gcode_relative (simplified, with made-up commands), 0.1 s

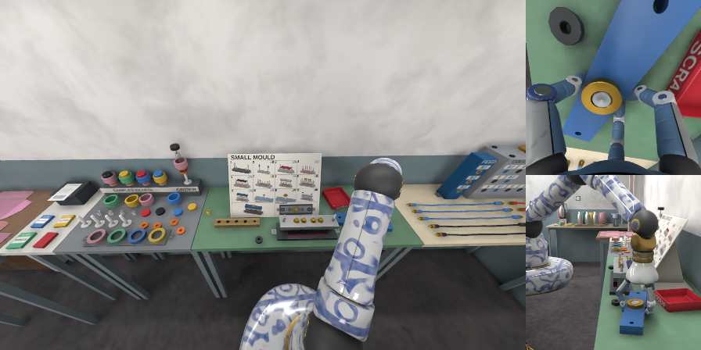R 464 -374 16, 0 1 -100, 96 -26 0, 45, tips 0 -49 146, 12 18 142, -11 18 141. Base. Camera 25 141 702, 76 -9 -65, -11 -99 0

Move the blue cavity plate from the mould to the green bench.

G91 G1 X-0.8 Y0.0 Z-1.2 A0.0 B0.0 C0.0 S30.8
M100 (thumb) 0.0 -19.4 6.5
M100 (index) 8.5 11.3 7.9
M100 (middle) -8.0 11.5 7.5
